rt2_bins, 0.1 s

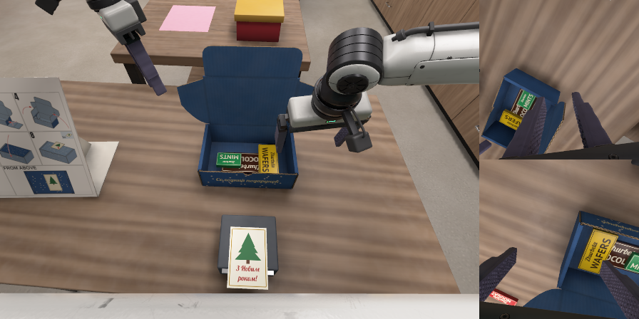R 475 -161 143, 28 -7 -96, -7 99 -9, 128. L 581 194 227, -5 -20 -98, 82 55 -16, 40. Base. Head 0 55. Camera 142 0 551, 57 0 -82, 0 -100 0

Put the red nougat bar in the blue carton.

0 137 115 128 119 126 151 0 132 124 132 125 123 104 175 128 128 128 128 128
